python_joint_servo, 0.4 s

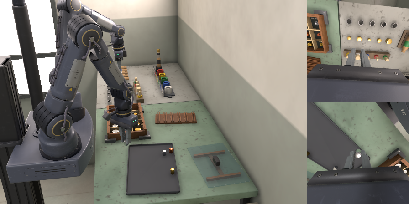R joints -33 31 -9 129 -28 32 5, 316 -91 93, 1 -1 -100, -71 71 -1, 18. L joints 43 11 0 97 -17 58 -36, 324 517 185, 0 0 -100, 0 100 0, 14. Torso joints 577. Base. Camera 291 -1314 840, 11 90 -43, 99 -13 -3
right.servo_j([-0.570, 0.541, -0.154, 2.255, -0.489, 0.552, 0.087])
right.gripper.move(0.018)
left.servo_j([0.757, 0.199, -0.006, 1.697, -0.296, 1.017, -0.634])
left.gripper.move(0.014)
torso.move(0.577)
base.move(0.000, 0.000, 0.000)

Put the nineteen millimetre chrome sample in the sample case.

right.servo_j([-0.768, 0.700, -0.066, 2.106, -0.395, 0.605, 0.282])
right.gripper.move(0.000)
